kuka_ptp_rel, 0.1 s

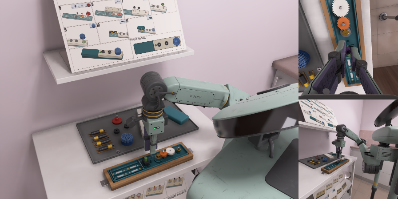R joints 82 112 -49 125 -48 107 -3, 503 -50 950, 0 -1 -100, -86 50 -1, 8. Torso joints 495. Base. Camera 38 475 1611, 56 -62 -55, -73 -68 1

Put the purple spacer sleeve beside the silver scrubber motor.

PTP_REL {A1 0.06, A2 -0.23, A3 -0.23, A4 0.42, A5 -0.23, A6 -0.25, A7 0.09}
GRIP(5.8)
